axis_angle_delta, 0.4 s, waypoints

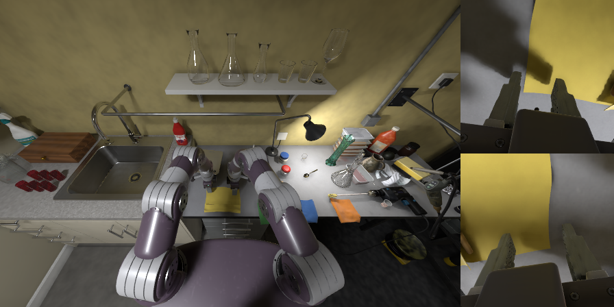R 502 -27 830, -1 -1 -100, 100 1 -1, 60. L 509 127 830, 0 0 -100, -100 -3 0, 40. Base. Head 0 48. Camera 24 0 1694, 67 0 -75, 0 -100 0

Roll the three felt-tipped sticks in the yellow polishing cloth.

right position: -0.1 0.1 -0.3; rotation: 0.56 -0.69 -0.47 0.6; gripper: 5.4
left position: 0.1 0.0 -0.2; rotation: 0.02 -0.78 -0.63 0.3
base: 0.0 0.0 0.0
head: -0.5 -0.1
